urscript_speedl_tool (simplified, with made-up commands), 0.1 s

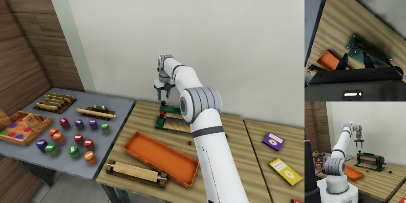R 69 513 669, 0 100 -1, 92 1 39, 45. Camera 728, 0 63 77, 100 0 0

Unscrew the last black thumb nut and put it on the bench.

speedl(in_tool([-0.006, -0.002, 0.091, 0.00, 0.00, 0.00]), a=5)
rq_move(150)
